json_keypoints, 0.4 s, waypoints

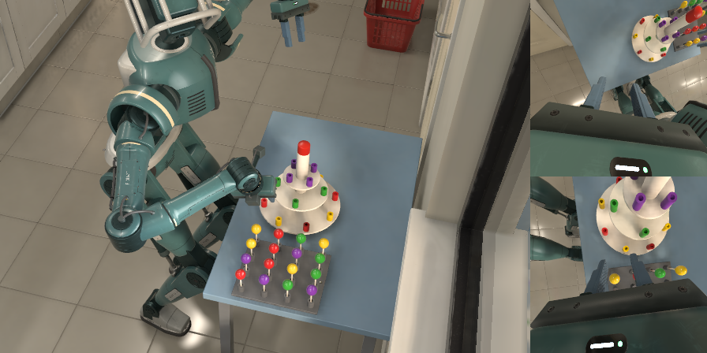R 373 -189 164, 8 47 -88, 95 22 21, 40. L 294 259 353, 31 -29 -91, -42 -90 15, 44. Base. Camera 821 -1385 1577, -24 65 -72, 93 36 2
{"right": {"points": [363.5, -245.8, 269.0, 344.5, -195.4, 157.6, 402.1, -182.4, 170.0]}, "left": {"points": [257.1, 293.7, 461.9, 280.9, 230.0, 357.9, 307.6, 287.5, 348.6]}, "base": [0.0, 0.0, 0.000]}

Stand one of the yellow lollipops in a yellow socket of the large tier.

{"right": {"points": [355.9, -239.5, 233.2, 342.1, -242.6, 110.3, 394.6, -214.1, 118.5]}, "left": {"points": [257.3, 293.7, 461.8, 281.1, 230.0, 357.9, 307.8, 287.5, 348.6]}, "base": [0.1, -0.3, 0.000]}
